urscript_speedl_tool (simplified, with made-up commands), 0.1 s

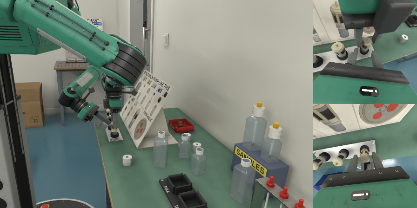R -176 424 993, 0 100 -1, 32 -1 -95, 44. L -216 434 999, 81 57 -9, -11 0 -99, 42. Base. Camera 1280, 1 31 95, 100 -3 0

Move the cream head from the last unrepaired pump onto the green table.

right: speedl(in_tool([0.003, 0.001, 0.005, 0.00, 0.00, 0.00]), a=5)
right: rq_move(246)
left: speedl(in_tool([0.000, 0.000, 0.000, 0.00, 0.00, 0.00]), a=5)
left: rq_move(158)
set_base([0.000, 0.000, 0.00])
